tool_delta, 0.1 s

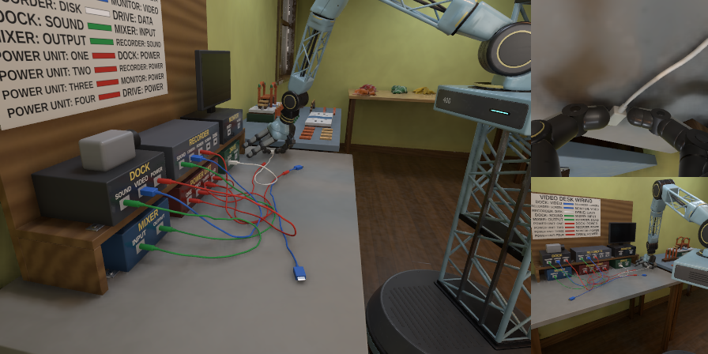R 38 415 1402, -29 89 35, -89 -11 -45, 19, tips 0 -23 156, 30 124 157, 0 19 160, -30 125 157. Camera 421, 1 35 94, 100 -2 0

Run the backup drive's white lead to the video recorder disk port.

R504502505499500500491t500504499i500498502m500490494r500498502
